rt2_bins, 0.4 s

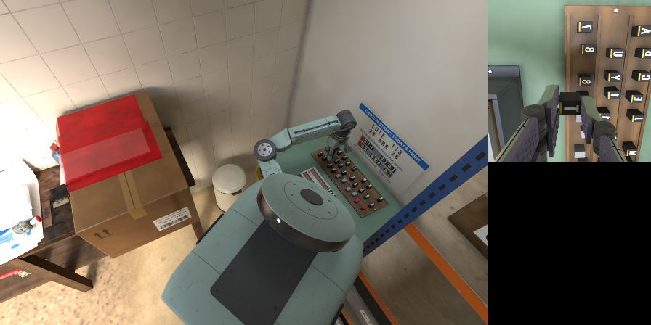R 706 89 132, 3 0 -100, 90 -43 3, 21. Base. Camera -184 -56 1209, 45 35 -82, 62 -79 0

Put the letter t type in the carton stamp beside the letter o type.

0 54 98 149 126 125 129 220 128 128 128
